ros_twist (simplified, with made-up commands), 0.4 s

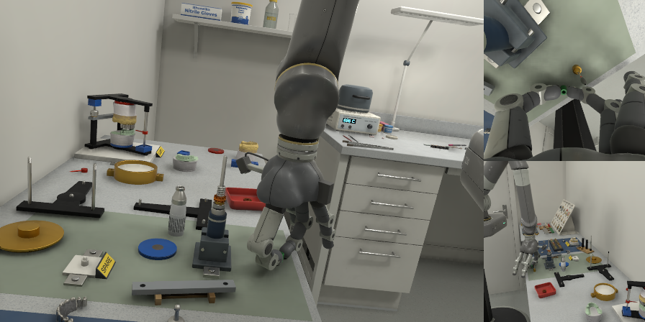R 379 -76 871, -2 -5 -100, -34 -94 5, 9, tips 0 -18 158, 30 111 167, 0 14 160, -30 110 167. Camera 293 502 1181, 28 -92 -26, -94 -32 13

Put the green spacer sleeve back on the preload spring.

twist: {linear: {x: 0.016, y: 0.005, z: 0.115}, angular: {x: 0.00, y: 0.00, z: 0.00}}
gripper: {position: 0.000}
thumb: {thumb_x: 0.000, thumb_y: 0.000, thumb_z: 0.000}
index: {index_x: 0.000, index_y: -0.003, index_z: 0.001}
middle: {middle_x: 0.000, middle_y: 0.000, middle_z: 0.000}
ring: {ring_x: 0.000, ring_y: 0.000, ring_z: 0.000}
